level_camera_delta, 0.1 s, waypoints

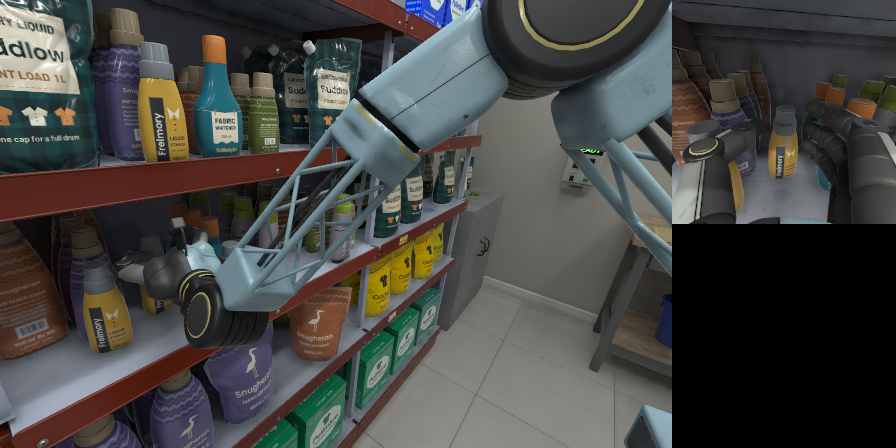R -322 279 547, -70 4 71, 71 1 70, 51, tips 0 -39 176, 30 36 178, 0 36 178, -30 37 178. Base. Camera 444, 2 35 94, 100 -6 0

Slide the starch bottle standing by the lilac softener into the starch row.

R510500456500501500501t500500501i500499500m500501500r500500500 B499500500
